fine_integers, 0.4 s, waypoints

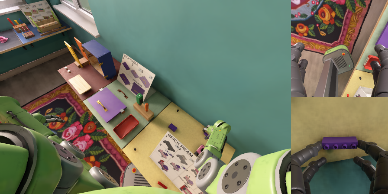R 417 -489 24, 14 -19 -97, 81 59 0, 60, tips 18 -37 147, 18 39 147, -18 36 147, -18 -35 147. L 269 550 328, 0 0 -100, 90 -44 0, 126, tips 18 74 147, 18 -74 147, -18 -74 147, -18 74 147. Base. Camera 104 6 955, 56 4 -82, 8 -100 0
41732,-48923,2358,13277,26019,-1539,5980,1820,-3696,14717,1842,3884,14701,-1842,3618,14709,-1842,-3537,14684,26906,55033,32804,26653,16610,-20,12610,1842,7400,14657,1842,-7408,14653,-1842,-7408,14653,-1842,7408,14654,0,0,0

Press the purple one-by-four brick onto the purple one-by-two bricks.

41739,-48917,2342,13270,26014,-1538,3520,1820,-2128,14429,1842,1888,14312,-1842,1187,14218,-1842,-1142,14190,26921,55111,32753,26756,16400,23,12610,1842,7400,14657,1842,-7408,14654,-1842,-7408,14654,-1842,7408,14653,17,17,1
